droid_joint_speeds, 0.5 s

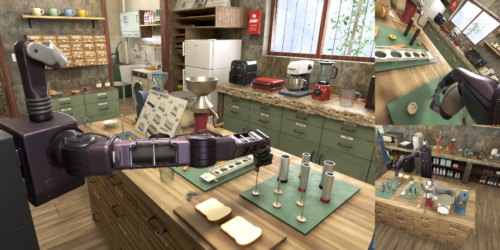R joints 92 51 -107 45 120 -40 -27, 647 -417 1025, 9 2 -100, 98 17 9, 0, tips 15 31 90, 16 45 91, 5 36 60, -8 34 53, -18 33 49. Torso joints 727. Base. Camera -249 -767 1537, 74 59 -33, 62 -79 -1

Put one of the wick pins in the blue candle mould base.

[0.24, 0.08, -0.09, 0.26, -0.20, -0.07, 0.29, 1.00, 0.000, 0.000, 0.000, 0.001, -0.003, -0.001, 0.000, 0.002, -0.008, 0.000, 0.002, -0.006, 0.001, 0.000, -0.005, 0.000, 0.000, 0.000, 0.000]
